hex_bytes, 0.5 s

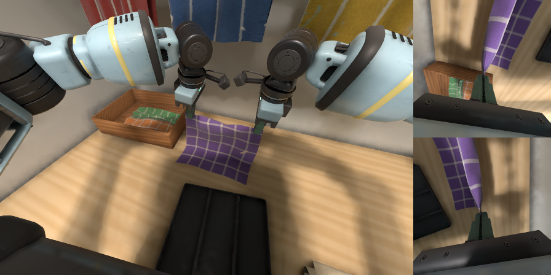R 150 287 323, -2 99 15, 31 -13 94, 2. L -52 285 395, -11 98 18, -32 13 -94, 2. Base. Head 12 45. Camera 446, 0 71 71, 100 0 0

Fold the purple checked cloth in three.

7EA8AD8C88217F57FFFFF8207588C77CA7F4806FFF800800800800800
